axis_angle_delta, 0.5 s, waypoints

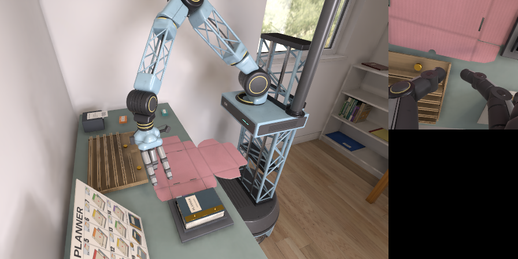R 649 189 109, -1 3 -100, -18 98 3, 25, tips 0 -26 176, 30 125 157, 0 23 178, -30 124 158. Base. Camera 728 865 717, -31 -78 -55, -94 35 3

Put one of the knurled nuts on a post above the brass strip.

position: 2.2 -4.2 -1.1; rotation: 0.18 -0.08 0.98 1.5; gripper: 2.6; thumb: 0.0 0.1 0.0; index: 0.0 0.0 0.0; middle: 0.0 0.0 0.0; ring: 0.0 0.1 -0.2
